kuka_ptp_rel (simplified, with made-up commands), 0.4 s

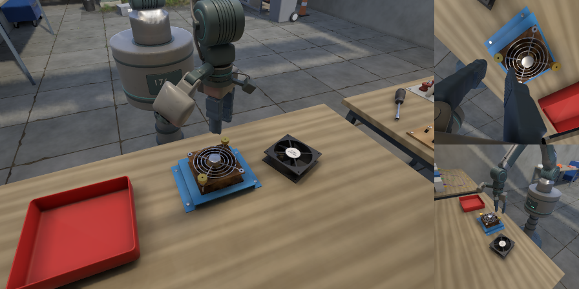R joints -3 41 96 0 43 148, 609 34 137, -1 -1 -100, 58 -81 0, 38. Torso joints 254. Camera 1027 -149 503, -67 30 -68, 40 92 1

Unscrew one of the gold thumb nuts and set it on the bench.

PTP_REL {A1 -0.34, A2 0.34, A3 -0.53, A4 0.15, A5 0.13, A6 2.98}
